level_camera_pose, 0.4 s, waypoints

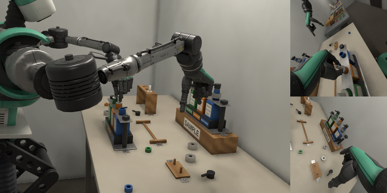R 161 254 848, 0 100 -1, 59 1 81, 71, tips 15 -12 123, 15 105 124, 6 43 75, -10 41 66, -21 39 59. L -88 330 1139, 5 100 -7, -53 8 85, 0, tips 15 -37 124, 16 -60 126, 7 -44 69, -10 -41 61, -22 -40 55. Base. Camera 1293, 2 27 96, 100 -6 0
R540563462500600499559501581071t500500500i500500500m500500500r500500500l500500500 L478582535505600493447508585000t500500500i500500500m500500500r500500500l500500500 B500500500

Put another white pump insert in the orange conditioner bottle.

R540564462500600499559501581072r500500499 L478583535504600493447508585003t500503500i500497500
